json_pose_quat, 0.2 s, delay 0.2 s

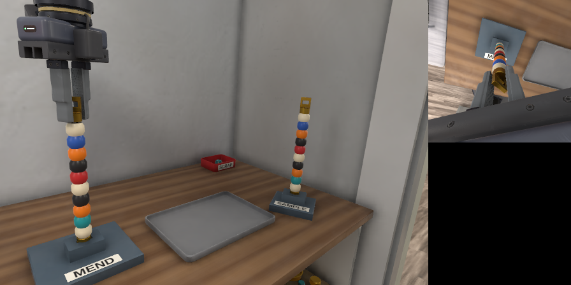R 549 215 251, 2 0 -100, 63 -77 1, 21. Base. Camera 104 268 314, 80 -55 -24, -56 -83 4
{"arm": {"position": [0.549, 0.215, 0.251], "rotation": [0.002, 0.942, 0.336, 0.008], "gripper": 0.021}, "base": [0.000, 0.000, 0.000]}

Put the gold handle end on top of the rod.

{"arm": {"position": [0.548, 0.215, 0.249], "rotation": [-0.002, 0.943, 0.332, 0.005], "gripper": 0.031}}
